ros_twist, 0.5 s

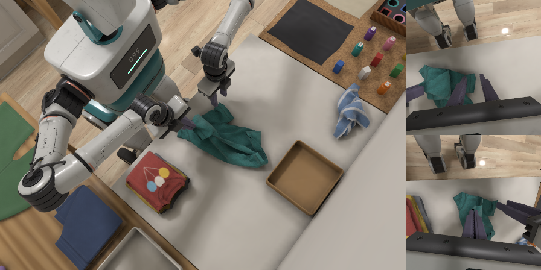R 362 -61 86, 17 33 -93, 31 88 37, 2. L 386 82 57, 0 0 -100, 14 99 0, 40. Base. Camera 692 -330 1065, -26 25 -93, 85 52 -10

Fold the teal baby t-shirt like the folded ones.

right_twist: {linear: {x: 0.000, y: 0.000, z: 0.000}, angular: {x: 0.00, y: 0.00, z: 0.00}}
right_gripper: {position: 0.000}
left_twist: {linear: {x: 0.015, y: -0.013, z: -0.059}, angular: {x: 0.00, y: 0.00, z: 0.00}}
left_gripper: {position: 0.040}
cmd_vel: {linear: {x: 0.000, y: 0.000}, angular: {z: 0.000}}
